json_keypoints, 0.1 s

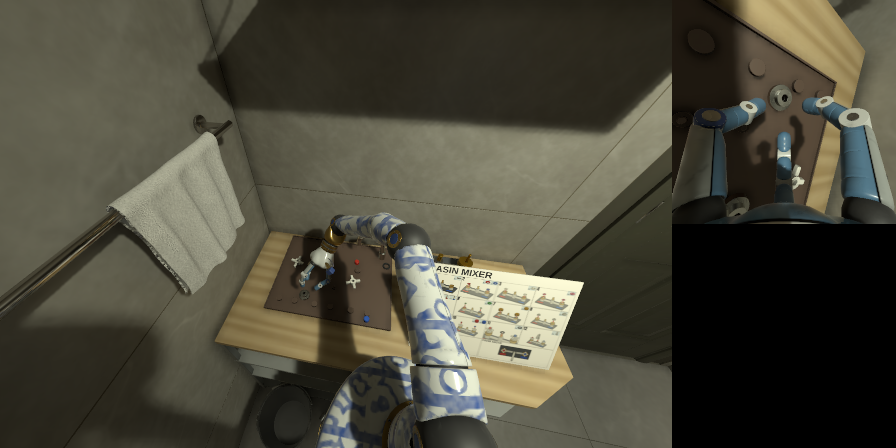R 461 346 58, -52 38 -77, 20 93 32, 48, tips 0 -32 147, 28 16 147, -27 16 147. Base. Camera 20 166 833, 70 13 -71, 18 -98 0
{"arm": {"points": [523.4, 300.8, 150.2, 454.5, 314.9, 47.1, 468.2, 377.7, 68.9], "thumb": [0.0, -32.1, 146.7], "index": [27.8, 16.1, 146.9], "middle": [-27.3, 16.0, 146.6]}, "base": [0.0, 0.0, 0.000]}

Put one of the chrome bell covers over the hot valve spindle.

{"arm": {"points": [514.8, 307.7, 158.4, 454.6, 315.5, 49.5, 465.1, 379.4, 69.2], "thumb": [0.0, -31.2, 146.6], "index": [27.2, 15.6, 146.8], "middle": [-27.5, 16.0, 146.5]}}
